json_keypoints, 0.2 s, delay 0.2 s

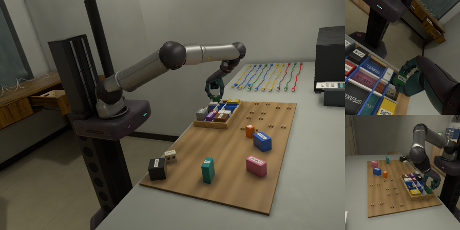R 418 328 849, 0 -2 -100, -100 0 0, 31, tips 15 23 125, 21 69 126, 4 69 126, -10 40 66, -21 39 60. Base. Camera 861 -785 1300, -49 77 -40, 87 47 -17
{"arm": {"points": [417.6, 329.9, 969.1, 443.1, 327.8, 849.2, 392.4, 327.5, 849.1], "thumb": [15.2, 23.4, 124.8], "index": [20.8, 68.9, 126.3], "middle": [3.7, 69.4, 125.5], "ring": [-9.8, 40.3, 66.3], "little": [-21.4, 38.8, 60.0]}, "base": [0.0, 0.0, 0.000]}

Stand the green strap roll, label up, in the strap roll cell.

{"arm": {"points": [417.5, 329.5, 958.1, 435.8, 327.4, 838.2, 399.7, 327.2, 838.1], "thumb": [15.4, 32.5, 123.0], "index": [20.4, 63.0, 125.0], "middle": [3.9, 65.9, 124.6], "ring": [-10.0, 40.3, 65.7], "little": [-21.3, 38.9, 60.2]}}
